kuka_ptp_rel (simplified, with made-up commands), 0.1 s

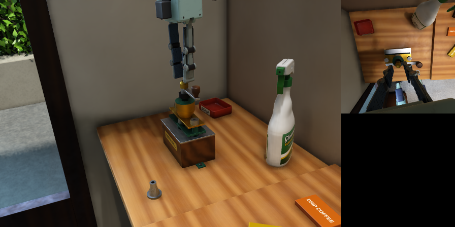R joints -28 28 -28 89 13 67 172, 543 63 222, -1 -1 -100, 8 -100 1, 34. Torso joints 240. Base. Camera 195 -597 466, 38 82 -43, 89 -45 -7

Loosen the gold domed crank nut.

PTP_REL {A1 0.01, A2 0.10, A3 0.03, A4 0.22, A5 0.07, A6 -0.32, A7 -0.06}
